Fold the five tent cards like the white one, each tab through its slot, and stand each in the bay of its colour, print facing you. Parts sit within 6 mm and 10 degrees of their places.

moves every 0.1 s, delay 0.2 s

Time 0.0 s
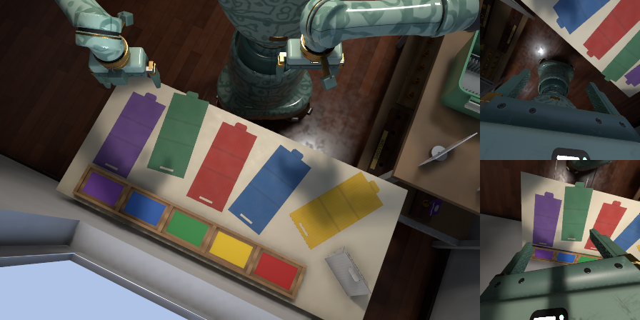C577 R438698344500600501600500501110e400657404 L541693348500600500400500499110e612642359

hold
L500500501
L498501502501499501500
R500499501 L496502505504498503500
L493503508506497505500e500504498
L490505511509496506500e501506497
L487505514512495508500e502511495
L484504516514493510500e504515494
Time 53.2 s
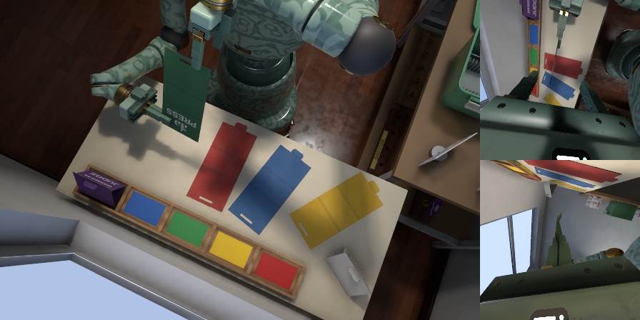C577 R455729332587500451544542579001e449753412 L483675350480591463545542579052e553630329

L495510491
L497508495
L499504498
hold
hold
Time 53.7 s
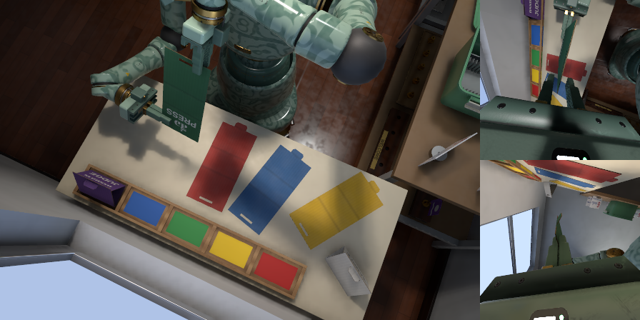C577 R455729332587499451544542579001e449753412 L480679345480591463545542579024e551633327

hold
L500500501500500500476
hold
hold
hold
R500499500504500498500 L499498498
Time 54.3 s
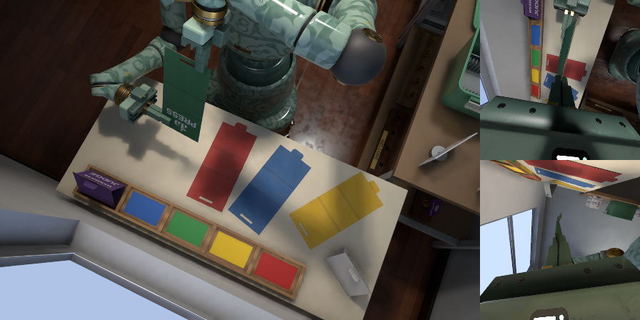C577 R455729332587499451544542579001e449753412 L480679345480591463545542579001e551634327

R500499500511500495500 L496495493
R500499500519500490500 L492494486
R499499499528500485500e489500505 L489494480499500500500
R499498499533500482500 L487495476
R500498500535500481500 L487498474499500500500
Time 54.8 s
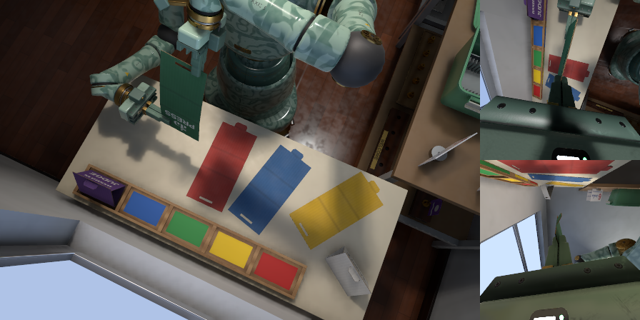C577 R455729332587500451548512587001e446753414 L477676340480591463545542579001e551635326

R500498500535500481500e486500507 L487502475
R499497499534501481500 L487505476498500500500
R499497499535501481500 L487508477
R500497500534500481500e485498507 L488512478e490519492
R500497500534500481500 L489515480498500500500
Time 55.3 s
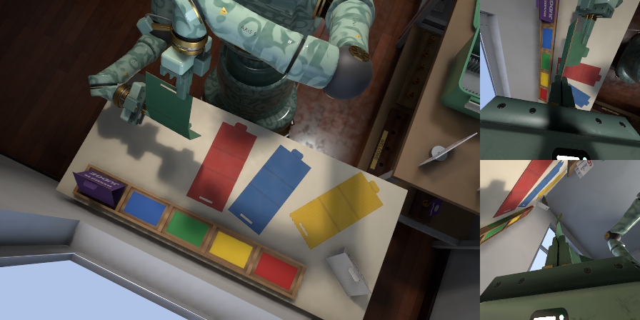C577 R455728331587500451541446574001e439753417 L470677327479590462545544578001e548640323

R500497499534500481500 L491517482
R500497500534500481500e486497505 L492519485
R499498500534501481500 L493521488499500499500
R500498499534501481500 L494522490
R500497499534500481500e485495504 L496522492499500499500
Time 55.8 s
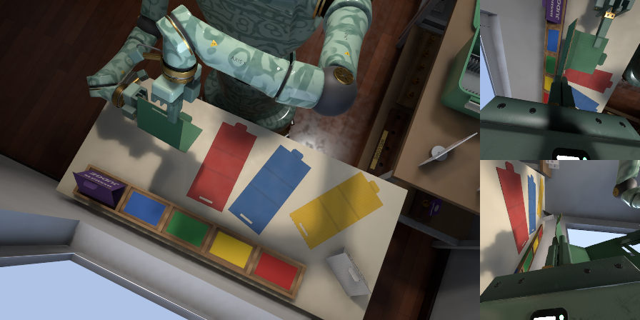C577 R455727331587500451508401515001e429751422 L464687316478589460544546577001e544652318

R499497499534500481500 L498522496499500499500
R500497499534501481500 L500522499499500500500
R500498500534501481500 L501522501499500500500
R500498500533500482500e486494504 L502521503499500499500
R499498499532500482500 L503518505
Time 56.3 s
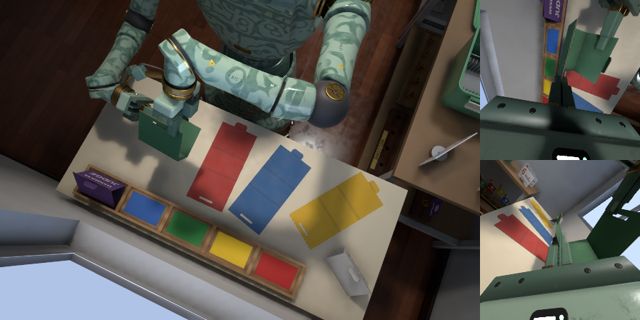C577 R454726330587500451473417452001e419747425 L463699314476588459543548577001e544661316

R499497499529501484500 L503514506
R500498500523501488500 L503511506500500499500
R500499500517500492500 L503508505
R500499500510500495500 L503504503
R501499500504500498500
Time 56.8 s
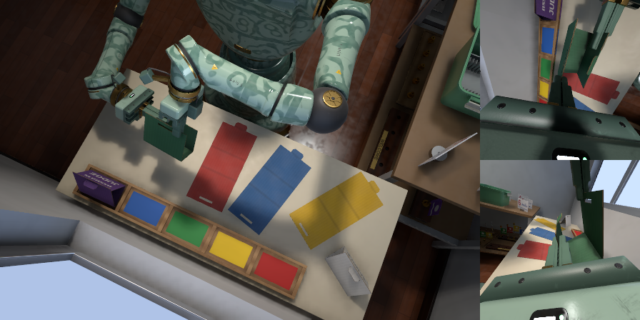C577 R454725330588500452456459420001e412744426 L464706316476588458543548576001e544665315

L501500501499500499500
hold
hold
hold
R500496500505501498500
R500492499510501496500
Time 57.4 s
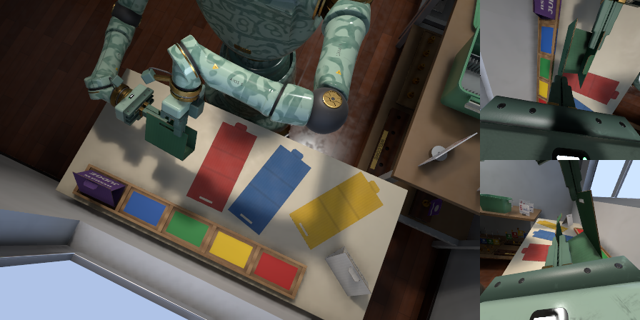C577 R454725330588499452455463419001e412743426 L464706317476587457543549576001e544664315

R499491499512500495500e494495498
R499492499512500494500e495495498
R500492498512501494500
R499491498512501494500
R499492498512500494500
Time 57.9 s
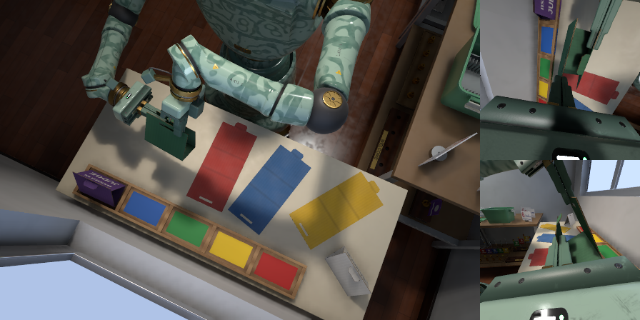C577 R454721329587499451452484414001e409741425 L464706317476587457543549576001e544664315

R499492497511500495500
R499494498509501496500
R499496498508501497500
R499495498507501497500
R499495498507500497500
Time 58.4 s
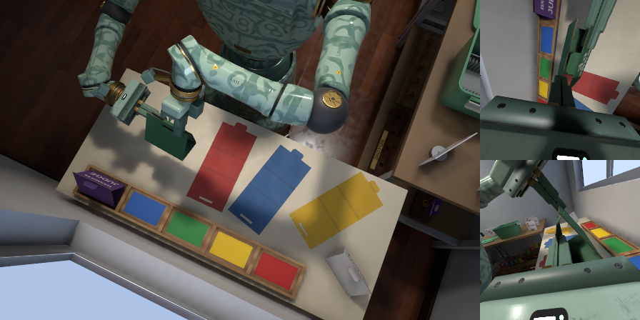C577 R453718328587500451451506413001e405737424 L464706317476587457543549576001e544664315

R499494497509500496500
R498494497510501495500
R498494497510501496500
R499495497508501497500
R500497498505500498500
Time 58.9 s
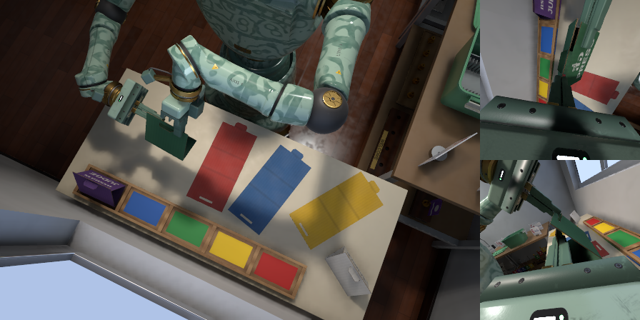C577 R452715326587500450452525416001e402734423 L464706317476587457543549576001e544664315

hold
hold
hold
R500499500500501500511
hold
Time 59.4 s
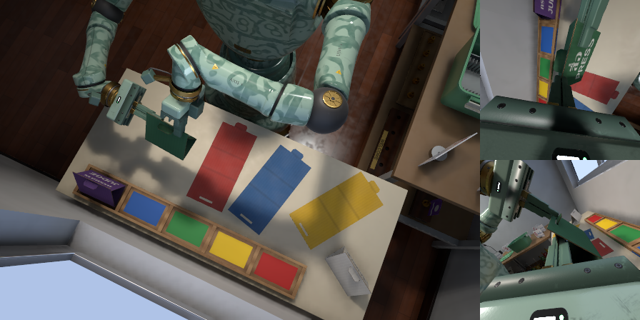C577 R452714326587500451453531417001e401733422 L464706316477587457543549576001e544664315

hold
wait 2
R499500500
R497500501
R495499503
R489499506
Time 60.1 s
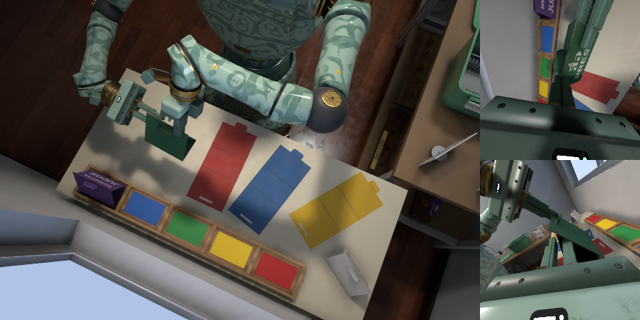C577 R452714326587500450453531418011e401733422 L464706316477587457543549576001e544664315

R483499510
R478500514 L506502494501500499500
R473500517e493496516 L516508484502498499500
R469501523499500500500e492496522 L527514472503496499500
R468503531498500501500e491494531 L535518463504495499500
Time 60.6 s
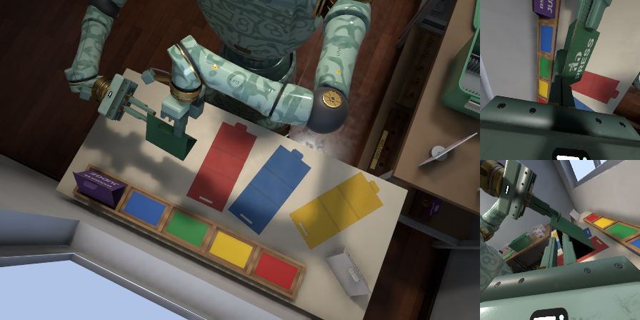C577 R443714331587500450452531418012e397731429 L466707315478588458543547577001e548666314

R478508540495501503500e496497542 L536522457504495499500
R497513546492503505500e506502552 L529525454503496499500
R511517549491504507500e515506557 L517528455502497499500
R517518550490504507500 L502527459501498499500
R519519549489504507500 L493523467
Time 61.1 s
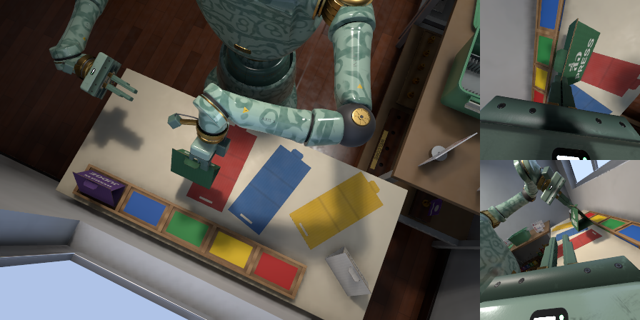C577 R433718350584501446447521418012e398731454 L482719292483591462537542583001e564679311

R520519549489504507500 L491517477
R520517546490504506500e542505549 L493509487
R518515541491503506500e544503541 L496502495
R515512533493502505500e537500532
R512509525495501503500 L500499501500500500500
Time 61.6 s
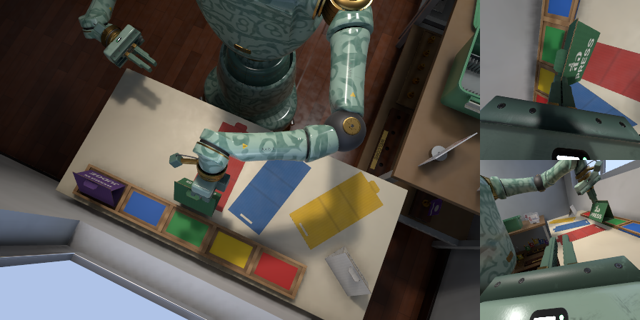C577 R443728376579500439439499421012e418733481 L480729278484591463537541584001e559685311

R507506515497501502500
hold
R501501502
hold
hold
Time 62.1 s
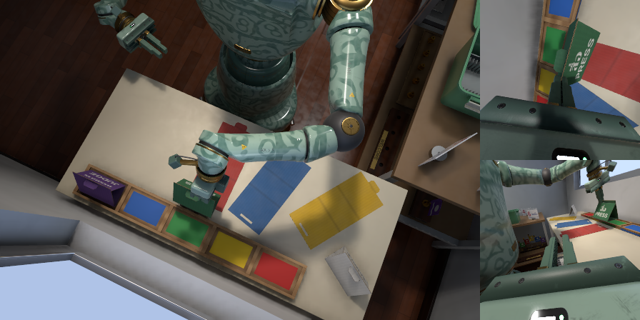C577 R446732385577500437437491423012e426732488 L479729278484591463537541584001e559685311

L496501491499500500500
L493503480499500499500
L490505473499500499500
L489505471
L488507470498500500500
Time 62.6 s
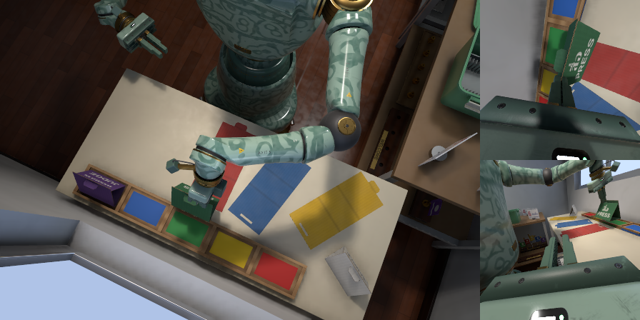C577 R446732385578500437437491423012e426732488 L477730272485591462537541583001e554686312

L487509471
L490511479
L495512488
L499511495
L500509498
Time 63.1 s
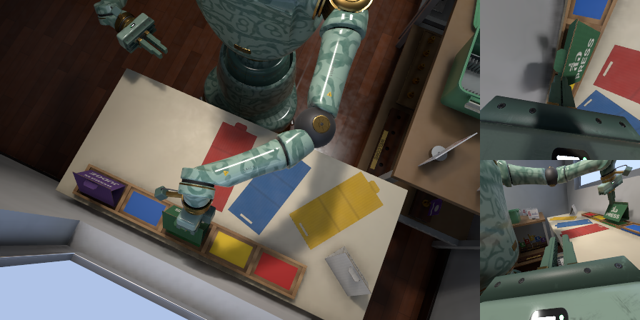C577 R446732385578500437437491423012e426732488 L471734259485591461537542583001e544688314

L500507500500500500500
L500505501
hold
hold
L500500500500500500515
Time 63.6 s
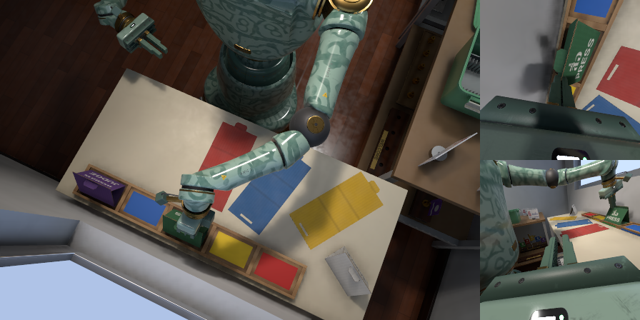C577 R446732385578500437437491423012e426732488 L471739258485591461537542583001e542691315

hold
hold
hold
hold
L501498501
hold
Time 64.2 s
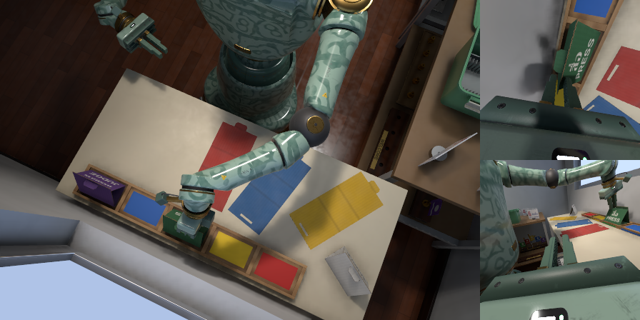C577 R446732385578500437437491423012e426732488 L471740258485591461537542583016e542691315

L501496501
L501494502
L502489505
L502485508
L499478516502499500500
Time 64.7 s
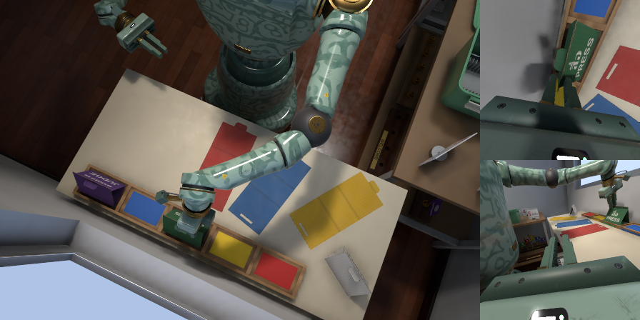C577 R446732385578500437437491423012e426732488 L471737259485591461537542583016e544690314

L492475525504499501500
L478483538508498502500
L464494549513496503500
L458502552515496504500
L457505553515496504500
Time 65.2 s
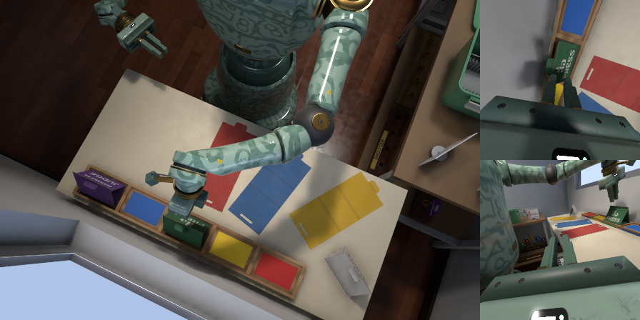C577 R447732385578500437437491423012e426732488 L463728275483594471533533589016e539685315

R501499500 L458505552515496504500
L458505550515496504500
L461505546513497504500
L466504540511497503500
L475503530508498503500
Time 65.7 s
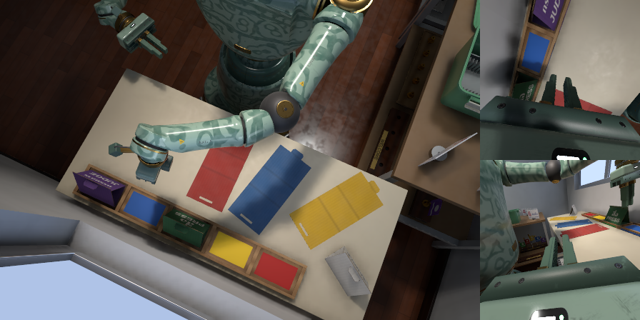C577 R447732385578500437437491423012e426732488 L440731303478597497525509596016e521687324

L483502521506498502500
L492501511503499501500
hold
L500499500
hold
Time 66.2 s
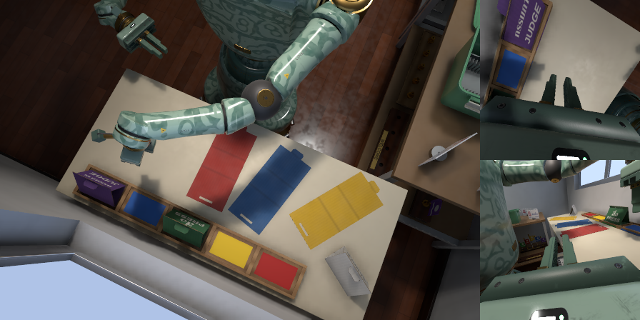C577 R447732385578500437437491423012e426732488 L431732312475597505522500598016e514687330

hold
hold
B499506500
B497517500
B495530500
B493540501
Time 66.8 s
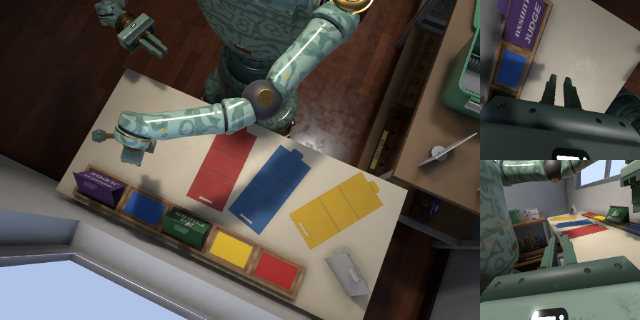C577 R449732384578500437437491423012e429732488 L434733312475597505522500598016e517687329

B492548501
B491554500
B491557500
B491557500
B491554500
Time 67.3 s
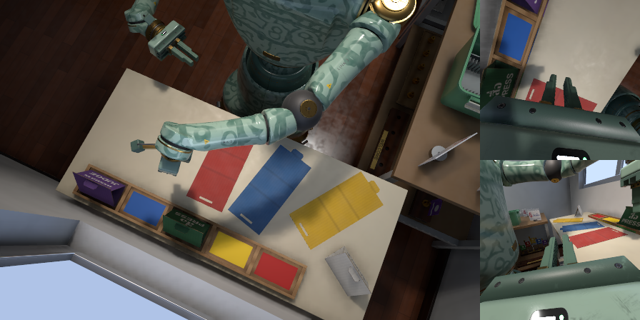C577 R476732377578500437437491423012e455732480 L461732304475597505522501598016e544687322

B491549500
B492543500
B494533501
B497521501
B499509500
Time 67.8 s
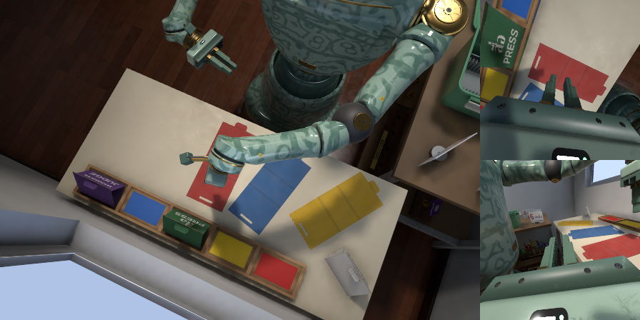C577 R501731371578500437437491423012e480732474 L486732298475597505522501598016e569687316

hold
hold
hold
hold
hold
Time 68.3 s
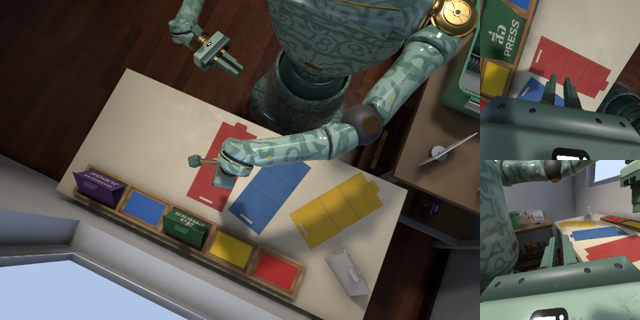C577 R503732370578500437437491423012e482732473 L488732297475597505522501598016e571687315

hold
R501501502499501500512 L499510501501500503540
R502504503499502501500 L497522501502500507540
R502506503499503502500 L495532501503501510540
R502506504499503502500 L495537501503501512524
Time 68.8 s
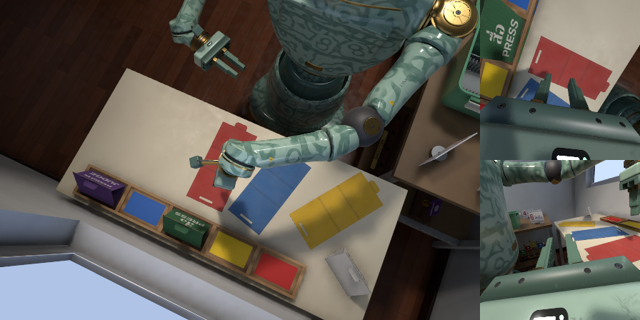C577 R503733371577500436436490424024e484732474 L487737298470595506522500598056e573691314

R502507505498503502500 L495540502503500512500
R502507505498503502500 L495539502502500511500
R502507505498503502500 L497533501501500508500
R502507505498503502500 L499526501501500504500
R502508504498503502500 L500518501
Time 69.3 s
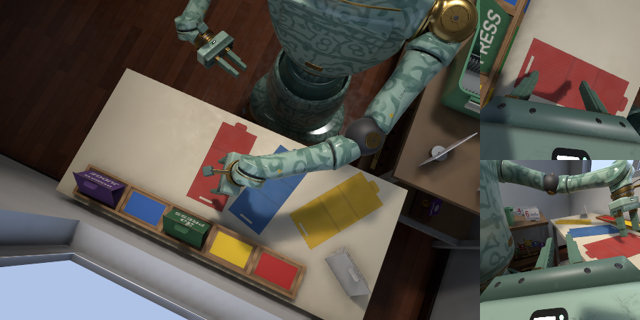C577 R504736373573501431432485428024e491733477 L484757298453587511523500597080e579707314

R503508504499503502500 L500510502500501501500
R503508503499503503500 L501505504500503500500
R502508502499503503500 L502504509500506500500
R502509501499503504500 L502504516500510499500
R502509501499503504500e514503500 L502504520500513499500
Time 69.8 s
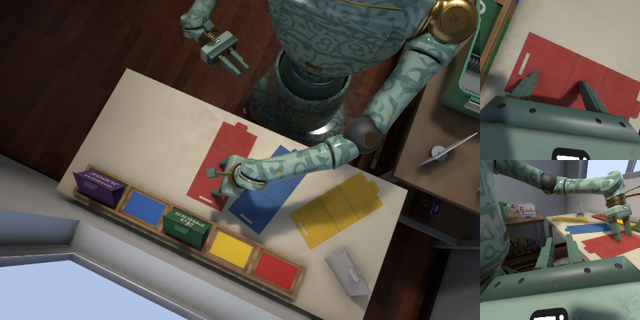C577 R505741375568502427429480433024e499733479 L484762299451586513527501596079e579710316

R502509499499502505500e513504498 L502504524500515499500
R502510498500502505500 L503504525501516499500
R502509498500502505500 L502504526501516499500
R501509497500501505500 L503504526500516499500
R501509496501501505500 L503504527501517499500
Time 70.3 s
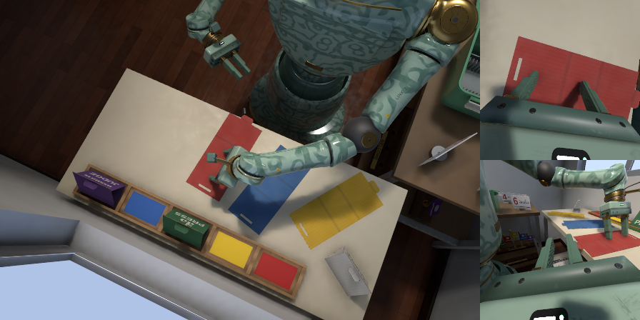C577 R506746374564507424428473436024e505734479 L485762311456586525551501586080e579711317

R502509496501501505500 L503504526501517499500
R502508497500501506500 L503504527501516500500
R501508497500502506500 L503503527501516499500
R501508497501502505500 L503503526501517499500
R501507497501501504500 L502503526501516499500e490498506
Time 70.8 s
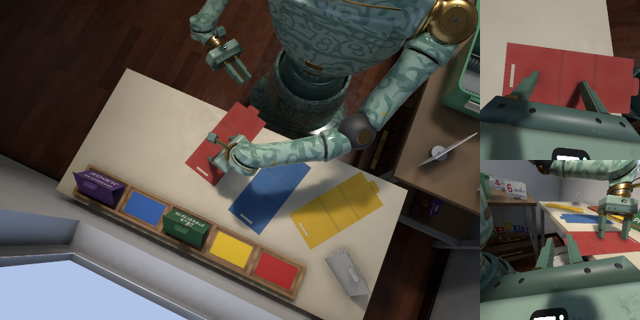C577 R507751372562514422430465438024e508736477 L487762323466587536574501568080e576713320

R501505498500500503500 L502503521501513499500
R501503498500500502500 L502503515500510499500
L502503509
L501503505501502499500
hold
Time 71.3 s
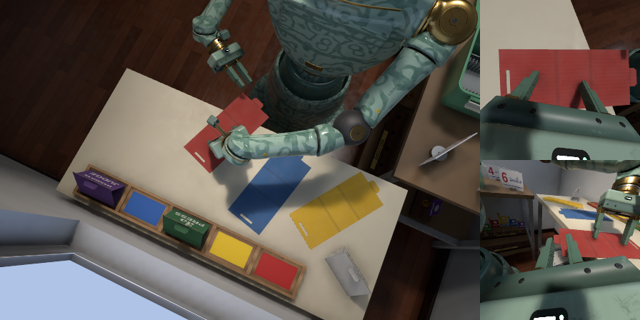C577 R508754371560517422431462438024e509737477 L487762332474587542586501551080e573712322

hold
R500504502487497511500e513506493
R501508504474493522500e521511487
R502510503469492525500e517513483
R502510502468491525500e511513482
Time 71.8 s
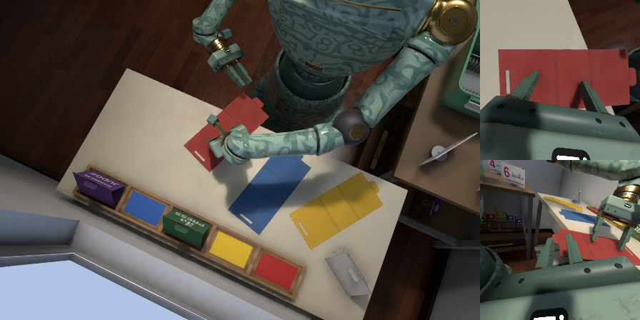C577 R508755372561512422442441445024e514739474 L487762333474586543586501551080e573712322

R502510502468492526500e506513481
R503510501469492526500e505513481
R507511495473495525500e511513479
R512511488478498522500e518511477
R517508483486499514500
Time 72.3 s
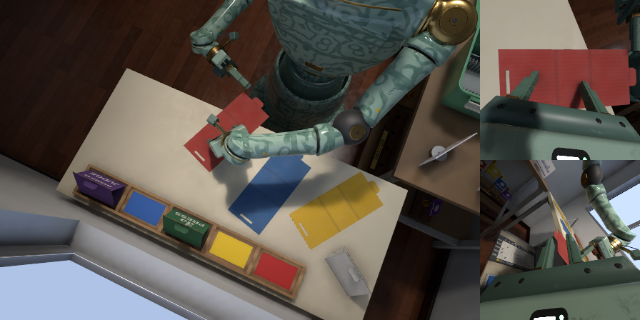C577 R509761372569500428482403483024e518745466 L487762333474586543586501551080e573712322

R518503480495500506500
R514500483
R510499488
R505500494500500500500
hold
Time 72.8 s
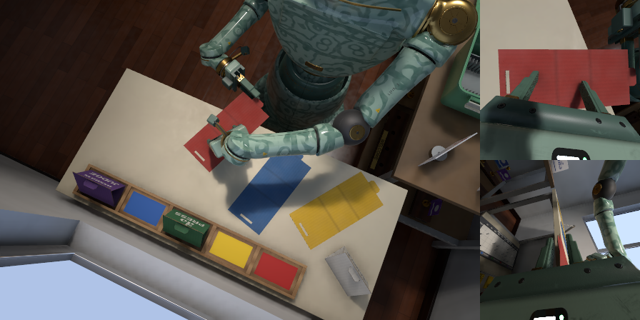C577 R518763363569500428499400500024e527749455 L487762333474586543586501551080e573712322

hold
hold
R500499500500500500476
hold
hold
hold
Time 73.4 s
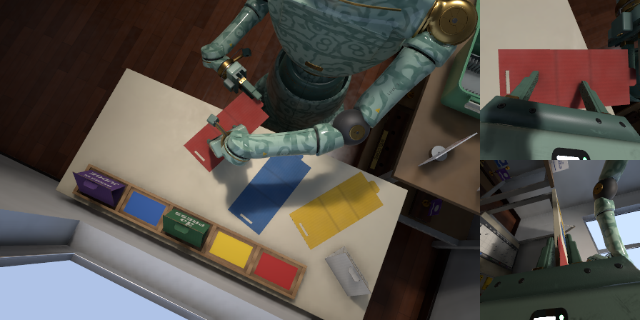C577 R518763362569500428499400500001e527749455 L487762333474586543586501551080e573712322

R500500500504500496500
R499498500512500488500e495499504
R499496500521500479500
R498495499527500472500e484498511
R497495499531500468500e481498511
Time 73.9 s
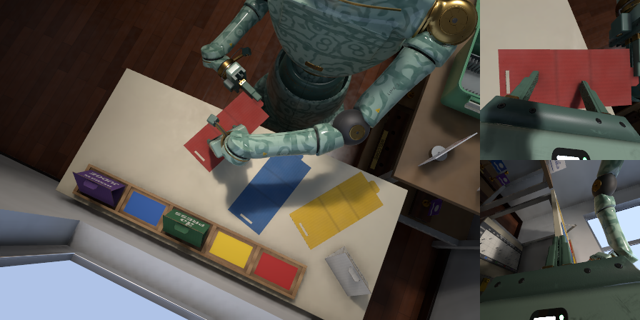C577 R518763362569500428487402488000e525749457 L487762333474586543586501551080e573712322

R497495498532500467500e479497511
R496496497532500467500e477496511
R496497497532500467500e476496509
R496498497530500469500e476497508
R496498497527500471500e478497507
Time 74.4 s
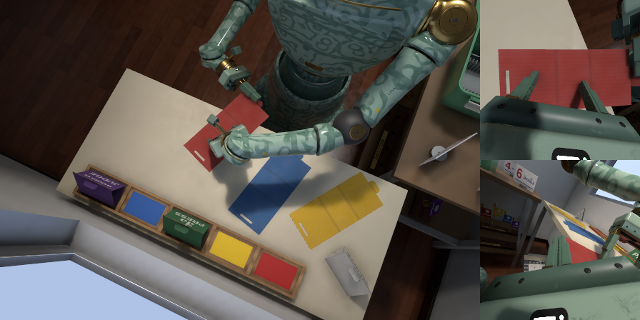C577 R517760361570500428439448440000e513747462 L487762333474586543586501551080e573712322

R497498498524500475500e481496505
R498499498518500481500
R498500499512500488500
R499500500505500494500
hold
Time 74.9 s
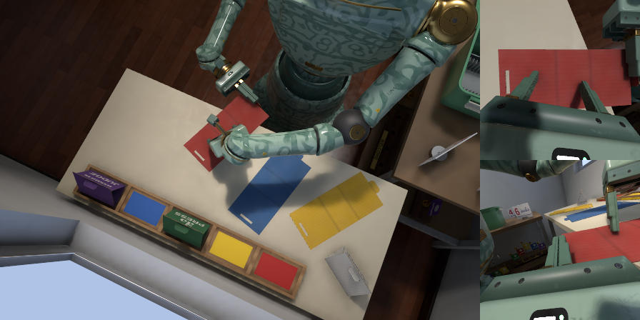C577 R515760359570500428428506430000e504746464 L487762333474586543586501551080e573712322

R500500501500500500500
hold
R501500501496500505524
R502500502488500513500
R501500505479500521500e518503499
R498501510473500528500e522502499
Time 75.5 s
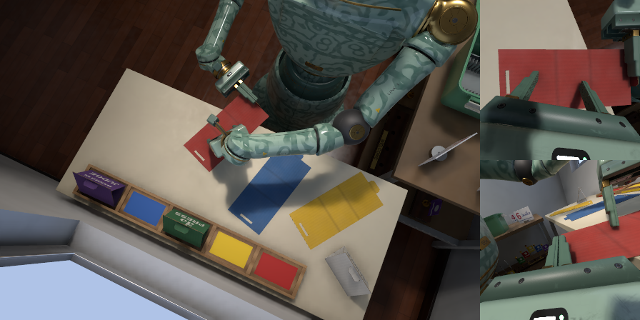C577 R515760360570500428428506431024e505746464 L487762333474586543586501551080e573712322

R495502513470500532500e521501499
R493502515468500533500e519501498
R494503513468500533500e518502496
R496504509468500533500e518503492
R498505506469499532500e517504489
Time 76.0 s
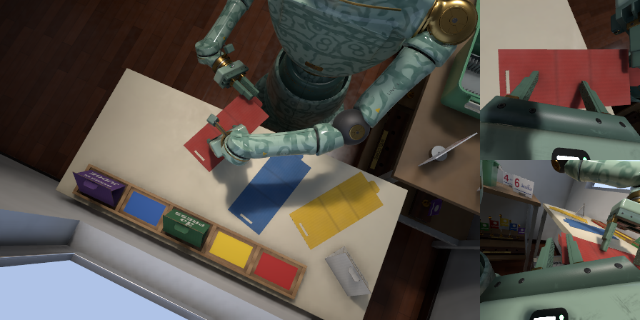C577 R513760365569500428442441444024e514746464 L487762333474586543586501551080e573712322

R500505504472499530500e516504488
R498504499476500525500e511505487
R493503494482500518500e503507486
R489502488489500511500
R486500483496500505500
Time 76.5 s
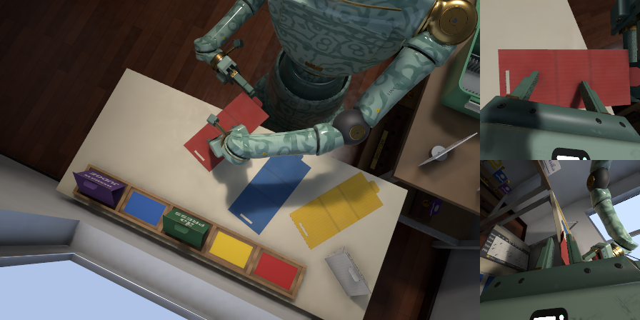C577 R512763367569500428493401493024e523749457 L487762333474586543586501551080e573712322

R486500483
R489500486500500500500
R494500492
hold
hold
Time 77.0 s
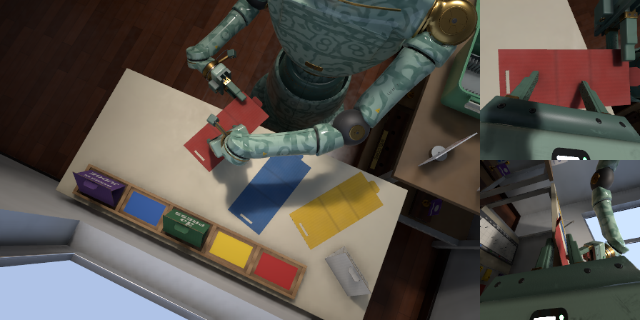C577 R505763360570500428500400500024e516753450 L487762333474586543586501551080e573712322

R500500500
hold
R500500500500500500476 L504493501499500499510
L510476501498498499500
L515457501497497499500
R501499500 L519446502496497499500
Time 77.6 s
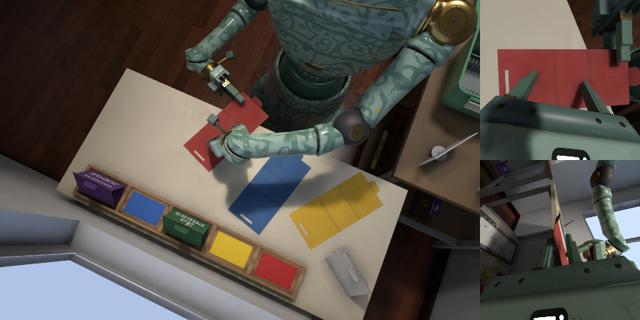C577 R505764359569500428499400500001e516753450 L488760333474587542586501552090e576711319

R501495501499500501500 L520441503496496499500
R501487501496499503500e503499500 L521439503496496499500
R503475502492499506500e504499501 L521438503495496499500
R504463504487499510500e503499503 L521438503495495499500
R505453502482498514500e501500499 L523439503495495499500
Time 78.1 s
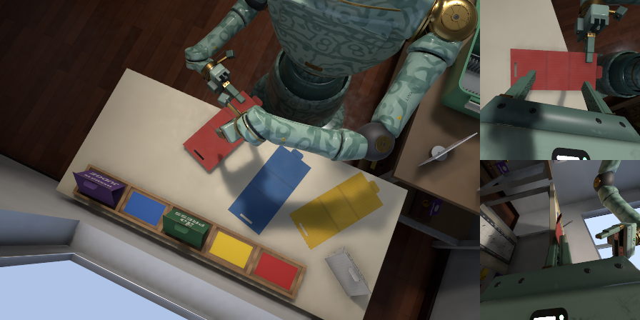C577 R505759360570499429503400504001e517752450 L499730334472590533582505557090e585695307

R506447497476497518500e497504490 L525440502494494499500
R507451488471496522500e494508477 L527440502492493498500
R506464479469496523500e493511464 L530442503490491498500
R505476471469496524500e494510454 L536446503487487498500
R505486467469496524500e496508450 L543453503482483498500
